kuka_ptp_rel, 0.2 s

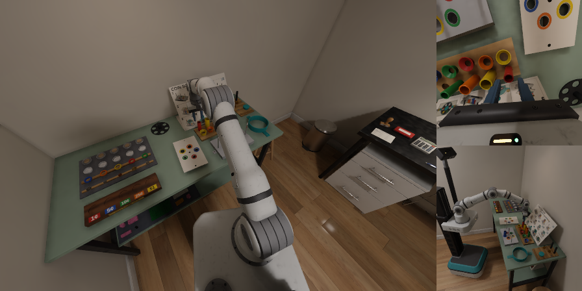R joints -13 59 56 0 65 1, 756 165 123, 0 0 -100, -22 98 0, 37. Torso joints 522. Base. Camera 0 139 748, 63 -9 -77, -14 -99 0

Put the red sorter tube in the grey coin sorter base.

PTP_REL {A1 0.02, A2 0.32, A3 -0.14, A4 0.01, A5 -0.18, A6 -0.02}
